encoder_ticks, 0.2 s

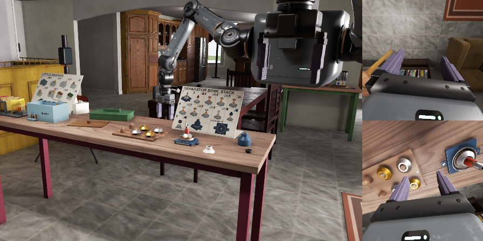R joints 36 129 -106 113 -23 10 75, 4 -641 122, 0 1 -100, 0 100 1, 69. L joints 125 0 -138 50 -81 56 128, 623 150 436, 0 0 -100, 0 100 0, 94. Torso joints 666. Base. Camera 1245 321 487, -80 -55 -24, -57 82 2
2457,3519,838,3333,1783,2167,2897,69,3475,2053,477,2613,1125,2689,3502,94,666,0,0,2048

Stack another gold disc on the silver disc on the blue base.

2459,3461,834,3199,1786,2241,2880,69,3475,2053,477,2613,1125,2689,3502,94,666,0,0,2048
